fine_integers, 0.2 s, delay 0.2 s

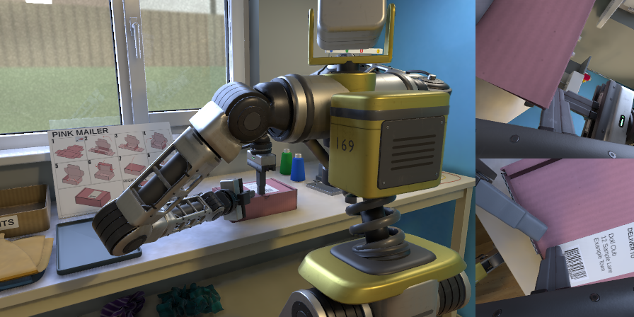R 419 2 80, 0 0 -100, 100 -3 0, 0. L 406 45 78, 57 -81 -13, 22 0 98, 0. Base. Camera -527 468 420, 90 -37 -22, -39 -92 -2
41863,161,7973,22533,21833,10,0,40559,4532,7847,15785,6651,3258,0,0,0,0

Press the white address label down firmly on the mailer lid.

41714,182,8306,22563,21867,-69,0,40528,4625,7220,15938,6830,3186,0,2,-1,1
